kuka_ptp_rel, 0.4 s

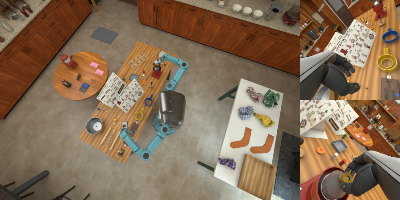R joints 79 121 -85 96 121 -49 -40, 277 -633 232, -1 0 -100, 100 8 -1, 26, tips 15 27 124, 24 67 125, 6 68 125. L joints 103 66 -79 104 110 -71 -22, 474 262 337, 0 0 -100, -50 87 0, 28, tips 15 -26 124, 24 -68 125, 6 -68 125. Torso joints 315. Base. Camera 142 364 1762, 9 -30 -95, -98 -18 -3

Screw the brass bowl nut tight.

R: PTP_REL {A1 -19.73, A2 5.53, A3 7.56, A4 13.67, A5 -29.61, A6 16.42, A7 58.96}
R: GRIP(10.9)
R: SET_index({index_x 0.0, index_y -1.3, index_z -0.3})
R: SET_middle({middle_x 0.3, middle_y -1.2, middle_z -0.2})
L: PTP_REL {A1 0.03, A2 0.06, A3 0.02, A4 0.08, A5 0.01, A6 -0.01, A7 0.02}
